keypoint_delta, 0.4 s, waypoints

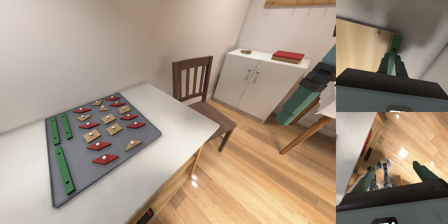R 279 146 150, 0 100 0, 100 0 -1, 110. L -814 383 88, 0 100 1, -73 -1 68, 19. Base. Head 0 41. Camera 422, 0 66 75, 100 0 0

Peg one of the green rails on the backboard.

R500500499 L500508500514500487486500513 B500500500
